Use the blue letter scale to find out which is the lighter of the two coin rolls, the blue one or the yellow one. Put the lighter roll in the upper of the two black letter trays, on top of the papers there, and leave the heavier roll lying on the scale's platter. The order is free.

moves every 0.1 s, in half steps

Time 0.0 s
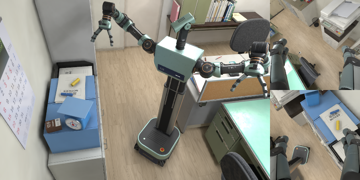C545 R449693557483580443407505536126t500425646i512574647m488574647e482698647 L650674428475563427419527552126t500575645i512426647m488426647e708693506

R501498501t500501500i500499500m500499500 L501498501
R499508493498502491500t500509500i500491500m500491500 L493508495503502503500
R493520477494506478500t500512500i500488500m500488500 L480520486505504506500
R487536458492510464500t500507500i500498500m500498500 L463534474509508510500
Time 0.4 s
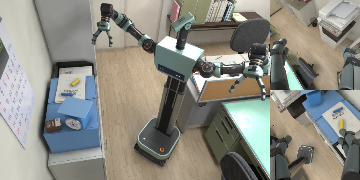C545 R449696554489580441409516538111t500435646i512564647m488564647e480699645 L647677427471564429419523554126t500575645i512426647m488426647e708695504

R483548445490514453500t500506501i500497501m500497501 L448548463513510515500
R482556438486518443500t500499500i500497500m500497500 L439558458516512518500
R482556435485520438500t500500499i500497499m500497499 L435562457517512519500
R482558438485524435500t500501499i500498499m500498499 L430564461517514522500
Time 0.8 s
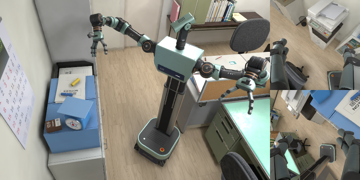C545 R446708540515573434431556546108t500436646i512562647m488562647e474702640 L633690417456567441422504563126t500575645i512426647m488426647e705705489

R482554444485526435500t500507501i500497501m500497501 L428562465516512521500e463570426
R485550447485528435500t500516502i500489502m500489502 L425562470516512521500e466554447
R483546451487530437500t500502500i500497500m500497500 L423562477519512521500e457568442
R480542456485530438500t500504500i500495500m500495500 L417560483519512521500e436588431
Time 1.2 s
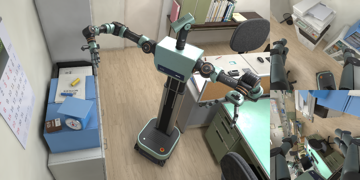C545 R442719528531555422476584550093t500445647i512556648m488556648e470709635 L616704411440566455430484569126t500575645i512426647m488426647e696720474

R477540456485532438500t500491498i500506498m500506498e485554486 L413562481517510519500e424592436
R474538456485532438500e491544490 L411560478516510521500
R471534462485532438500t500494499i500505499m500505499e495534494 L413558478514510519500
R468528467484534437500e496530496 L415556480514508519500
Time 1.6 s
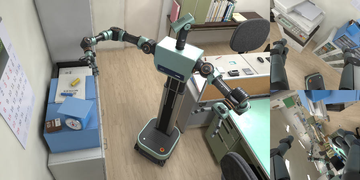C545 R436727518532530410529587539105t500438646i512560647m488560647e467719633 L596717406428561467439466571126t500575645i512426647m488426647e680739462

R468524473484534440500e499522499 L415554480515508516500
R466522477484534440500 L412552479513506515500
R460520479484534440500 L409550479512506516500
R457518482481534439500 L408548478510504515500
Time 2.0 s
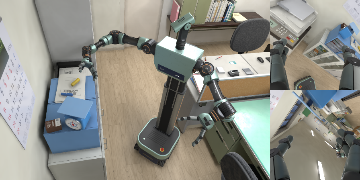C545 R427731512516507402573566517105t500438646i512561647m488561647e467727632 L576728401419554477447451570126t500575645i512426647m488426647e659754457

R457514488482534441500 L411544478509504510500
R456514493482534441500 L410544481508504509500
R456512496481534442500 L409542482507502507500
R456510499479532441500 L409542482507502505500
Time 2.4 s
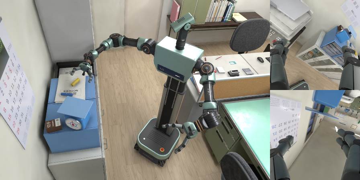C545 R415734509491492401595528489105t500438646i512561647m488561647e468735632 L556738396415551483453444568126t500575645i512426647m488426647e637761457

R453512502479532441500 L407540483507502505500
R454516503479532441500 L406540485505502503500
R459518505479530438500 L403538485504502502500
R461518505479528438500 L404538489503502500500
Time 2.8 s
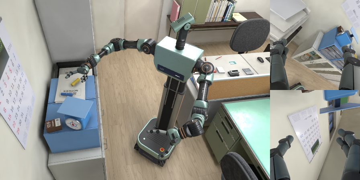C545 R404738510464488407592480467105t500438646i512561647m488561647e470744630 L534747392414550487455440566126t500575645i512426647m488426647e618761459

R466520504481528437500 L403538490503500497500
R470516505479528438500 L406538490503498497500
R471512507478526439500 L407536492
R476512506477526438500 L411536493504494499500
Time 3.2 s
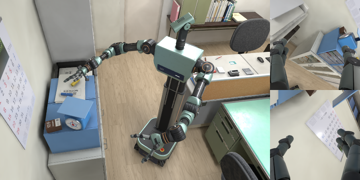C545 R395742510443497418564436458105t500438646i512561647m488561647e471753626 L513756390415551489455439565126t500575645i512426647m488426647e603754461

R482514500480522435500 L421532493504492499500
R489514494481518434500 L438530494504490499500
R496514490483516432500 L454524493503490500500
R499510487484514431500 L472516496503492500500
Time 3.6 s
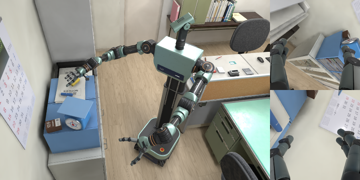C545 R392747508436518426518409462105t500438646i512561647m488561647e471758618 L499763389416553486450437560126t500575645i512426647m488426647e593745462

R499504484484512431500
R499500484484510431500
R499498487485508433500
R498496491487506437500
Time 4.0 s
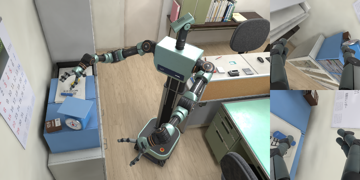C545 R391748505446541426468409473105t500438646i512561647m488561647e468760606 L498763388416553485450437559126t500575645i512426647m488426647e592743463

R493496495488506441500
R492498500489506448500
R491500502490506453500
R491502505492504458500
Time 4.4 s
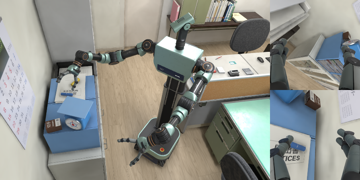C545 R389749504462553425435427481105t500438646i512561647m488561647e465756596 L498763388416553485449437559126t500575645i512426647m488426647e592743463

R491502505492504461500
R493504507493506466500
R494506508493504468500
R494508508493504471500
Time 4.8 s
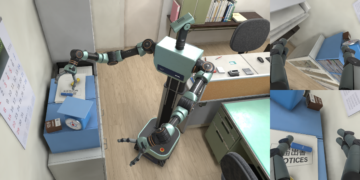C545 R387751505474558423417445487105t500438646i512561647m488561647e463752590 L498763388416553485450437559126t500575645i512426647m488426647e592743463

R494508508494504476500
R498504507495504483500
hold
hold
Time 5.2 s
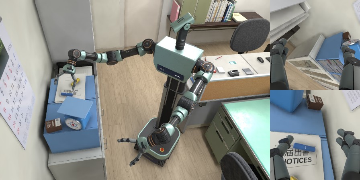C545 R386752506479558422412454490105t500438646i512561647m488561647e462750589 L498763388416553485449437559126t500575645i512426647m488426647e592743463

hold
hold
hold
R505496503 L508496506
hold
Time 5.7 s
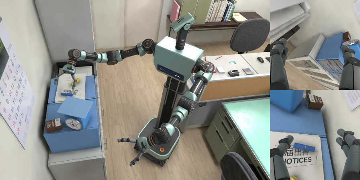C545 R386752506478558422412454490105t500438646i512561647m488561647e462750589 L499763388416553485450437559126t500575645i512426647m488426647e592744463

R507494502
L505496503
hold
R504498502
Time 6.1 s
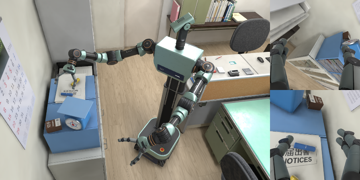C545 R386751507478558422412454490105t500438646i512561647m488561647e462750589 L499763389416553485450437559126t500575645i512426647m488426647e593745463

R503502503499500496500
R503508503498502489500
R501516504495504480500
R501524507494506473500
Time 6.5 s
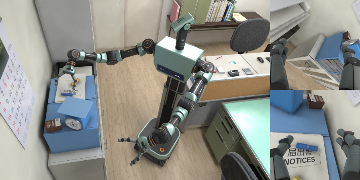C545 R386755507483559421407464493105t500438646i512561647m488561647e462749588 L499763389416553485450437559126t500575645i512426647m488426647e593745463

R501528507493508468500
R501530507492508467500
R500536506493506471500
R501542504496504477500
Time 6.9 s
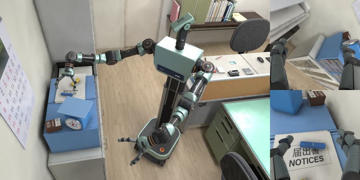C545 R385762508493558419401485499105t500438646i512561647m488561647e462747586 L499763389416553485450437559126t500575645i512426647m488426647e593745463

R503546500498502486500
R501548499
R501544499
R503534500500502500500
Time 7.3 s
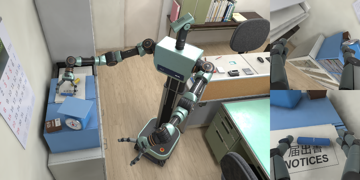C545 R385773508495557418401490499105t500438646i512561647m488561647e462748584 L499763389416553485450437559126t500575645i512426647m488426647e593745463

R506520500
R506506500
hold
Rt500506500i500496500m500496500
Rt500514500i500488500m500488500
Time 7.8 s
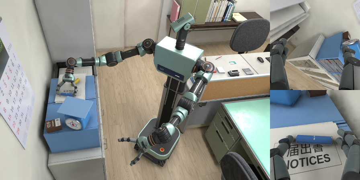C545 R385775508495557418400490500104t500439646i512560647m488560647e463749583 L499763389416553485450437559126t500575645i512426647m488426647e593745463

Ri500488500m500488500
Rt500508500i500488500m500488500
Rt500495500i500488500m500488500
Rt500491500i500488500m500500501 L505496503
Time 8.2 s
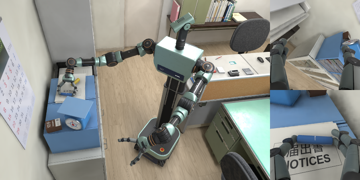C545 R385775508494557418400490500080t500448646i512545647m488547647e463749583 L499763389416553485449437559126t500575645i512426647m488426647e593745463

Rt500500501i500498500m500498500
Rt500513501i500495500m500491500
Rt500529498i500485498m500479498
Rt500528496i500482497m500477497
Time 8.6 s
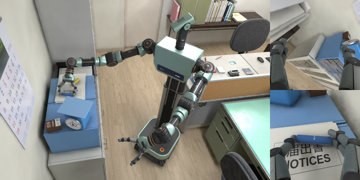C545 R385775508494557418400490500073t500450646i512535646m488546647e463749584 L499763389416553485450437559126t500575645i512426647m488426647e593745463

Rt500527496i500484497m500473496
Ri500490498m500468495
Ri500495499m500466495
hold
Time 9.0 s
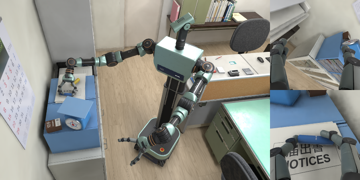C545 R385775508494557418401490500063t500454646i512519643m488549647e463749584 L499763389416553485450437559126t500575645i512426647m488426647e593745463

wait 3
R507494502
hold
hold
R507478502
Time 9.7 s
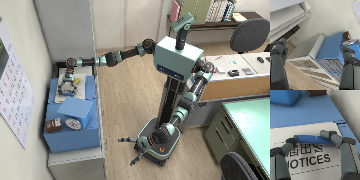C545 R385775508494558418400490500063t500454646i512519643m488549647e463749584 L499763389416553485449437559126t500575645i512426647m488426647e593745463

R507458502
R510440496
R516428485
R527422468500508500500
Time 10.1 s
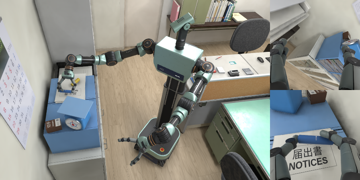C545 R386764506494557418400490500063t500454646i512519643m488549647e462747584 L499763389416553485449437559126t500575645i512426647m488426647e593745463

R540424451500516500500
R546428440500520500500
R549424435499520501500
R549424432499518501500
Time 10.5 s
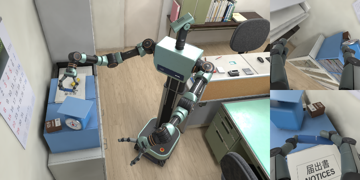C545 R394749494483558420401490513063t500454646i512519643m488549647e464750580 L499763389416553485449437559126t500575645i512426647m488426647e593745463

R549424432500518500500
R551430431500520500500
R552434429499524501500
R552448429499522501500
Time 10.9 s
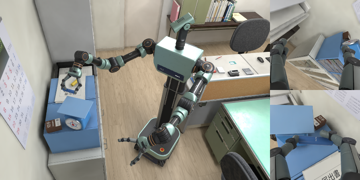C545 R404734479471557423405490529051t500461645i512519643m488540646e468750565 L499763388416553485449437559126t500575645i512426647m488426647e593745463

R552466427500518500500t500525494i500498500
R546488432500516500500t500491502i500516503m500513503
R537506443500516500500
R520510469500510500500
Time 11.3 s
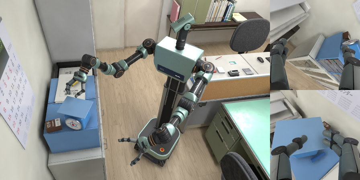C545 R413731464461557428409490541043t500469645i512529646m488529646e476750551 L499763388416553485450437559126t500575645i512426647m488426647e593745463

Ri500506501m500506501
hold
Rt500498500i500502500m500502500
R501496516500494500500t500490500i500510500m500510500
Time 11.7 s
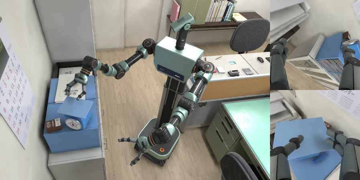C545 R413731463460557428410490542054t500464645i512535647m488535647e477751549 L499763389416553485450437559126t500575645i512426647m488426647e593745463

R498496534500488500500t500482500i500518500m500518500
R493500555500480500500t500477500i500524500m500524500
R488506567500474500500t500482500
R485520570500470500500
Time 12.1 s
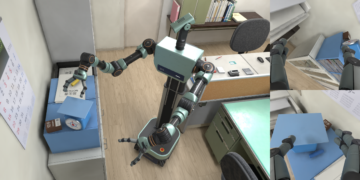C545 R412732473470557424405490529100t500441646i512558647m488558647e471751560 L499763388416553485450437559126t500575645i512426647m488426647e593745463

R485538567500466500500
R486562547499466499500t500499500
R489584526499470499500t500501500
R493590507500476500500
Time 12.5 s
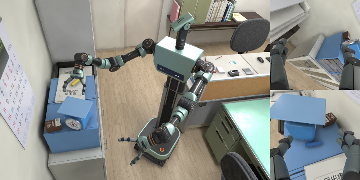C545 R408745483489557419401490506106t500438646i512561647m488561647e467754574 L499763389416553485450437559126t500575645i512426647m488426647e593745463

R495584497500480500500
R498568494500486500500
R500552497500490500500
R503530500500494500500
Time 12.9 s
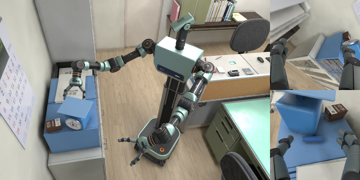C545 R407761482499557418401490495105t500438646i512561647m488561647e468756574 L499763388416553485450437559126t500575645i512426647m488426647e593745463

hold
hold
hold
R504498499
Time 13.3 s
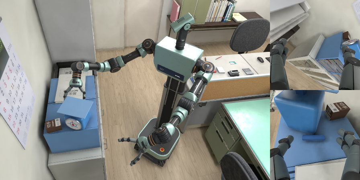C545 R407762482500557418401490494105t500438646i512561647m488561647e468757574 L499763389416553485450437559126t500575645i512426647m488426647e593745463

hold
R504502499
R503514492500498500500
R504530483500496500500
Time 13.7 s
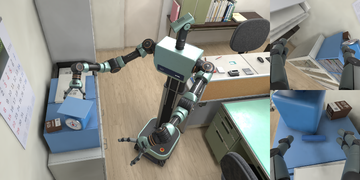C545 R407765481501557418401491493105t500438646i512561647m488561647e468757573 L499763389416553485450437559126t500575645i512426647m488426647e593745463

R504538475500496503500
R506540473501496501500
R504536478500496500500
R504530483
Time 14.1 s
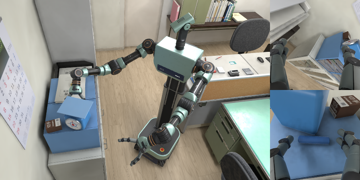C545 R407774475503557418401490489105t500438646i512561647m488561647e470756568 L499763388416553485449437559126t500575645i512426647m488426647e593745463

R505522490500498500500
R505512493
R504504496
hold
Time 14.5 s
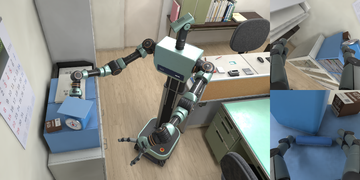C545 R407777473504557418401490489105t500438646i512561647m488561647e470756566 L499763389416553485450437559126t500575645i512426647m488426647e593745463

hold
Rt500506500i500494500m500494500
Rt500512500i500488500m500488500
Ri500488500m500488500
Rt500507500i500488500m500488500
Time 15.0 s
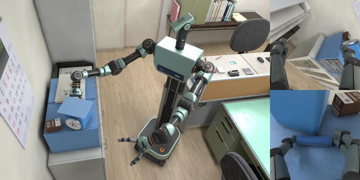C545 R407777473504557418401490489084t500448646i512550647m488550647e471756566 L499763388416553485450437559126t500575645i512426647m488426647e593745463

Rt500497500i500488500m500488500
Rt500491500i500488500m500499500
Rt500502500i500497500m500497500
Rt500515500i500494499m500491499
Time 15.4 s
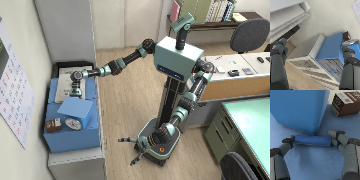C545 R407777473504557418401490489079t500446646i512539647m488545647e471756566 L499763388416553485450437559126t500575645i512426647m488426647e593745463

Rt500530497i500484497m500478497
Rt500528497i500482497m500476497
Rt500526496i500485497m500472496
Rt500525497i500491499m500468496
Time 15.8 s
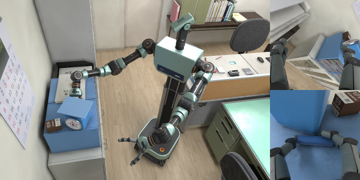C545 R407777473504557418401490489064t500453645i512521643m488548646e471756566 L499763388416553485450437559126t500575645i512426647m488426647e593745463

Ri500496500m500467495
Rm500466495
hold
R505492503
R505476509
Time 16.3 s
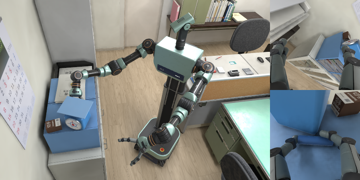C545 R407777473504557418401490489063t500453645i512519644m488548646e471756566 L499763388416553485450437559126t500575645i512426647m488426647e593745463

R505458514
R507440520499504501500
R511428528500512500500
R514418536500524500500
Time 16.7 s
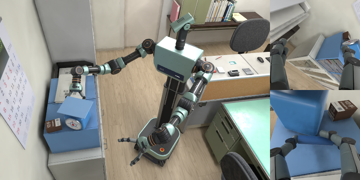C545 R407766477500557418401490493063t500453645i512519644m488548646e469757570 L499763388416553485450437559126t500575645i512426647m488426647e593745463

R516408536500532500500
R518396529500534500500
R519390515500534500500
R520390493499534501500
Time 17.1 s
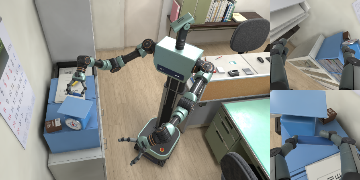C545 R410745484480557421402490517063t500453645i512519644m488548646e468757575 L499763389416553485450437559126t500575645i512426647m488426647e593745463

R519406470500532500500
R519428440500528500500
R519460422500522500500
R515490420500516500500
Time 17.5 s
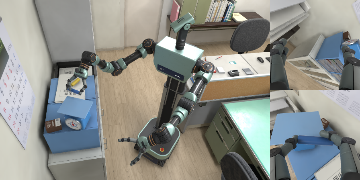C545 R412731472464557426408490537063t500453645i512519644m488548646e473752557 L499763388416553485449437559126t500575645i512426647m488426647e593745463

R511508434500512500500
R505526458
R503532479
R499528493
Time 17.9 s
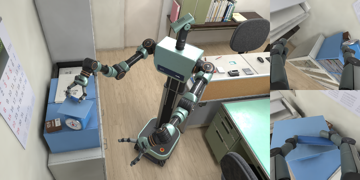C545 R413735462460558429410490542063t500453645i512519644m488548646e478752549 L499763388416553485450437559126t500575645i512426647m488426647e593745463

R500518497499500501500
R503508500
hold
hold
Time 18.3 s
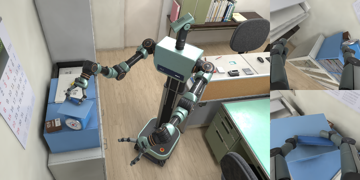C545 R413738461460557428410490542063t500453645i512519644m488548646e479754550 L499763388416553485450437559126t500575645i512426647m488426647e593745463

hold
hold
hold
R501498501
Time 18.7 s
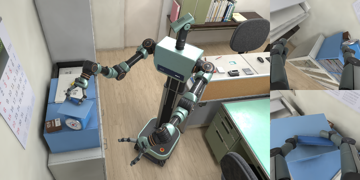C545 R413738461460557428410490542063t500453645i512519644m488548646e479754550 L499763388416553485450437559126t500575645i512426647m488426647e593745463

R501500501
hold
R503498503
hold
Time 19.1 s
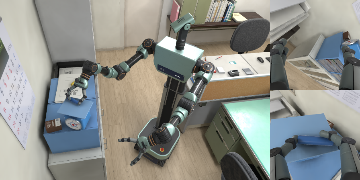C545 R413738461460557428410490542063t500453645i512519644m488548646e479754550 L499763388416553485450437559126t500575645i512426647m488426647e593745463

hold
hold
hold
Rt500513499m500481499
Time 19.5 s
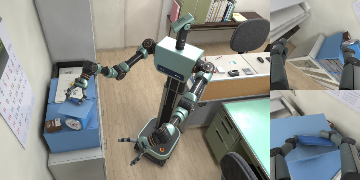C545 R413738461460557428410490542063t500453645i512519644m488548646e479754550 L499763388416553485450437559126t500575645i512426647m488426647e593745463

Rt500501500m500498500
Rt500499500i500501500m500501500
Rt500498500i500503500m500502500
Rt500497500i500505500m500503500
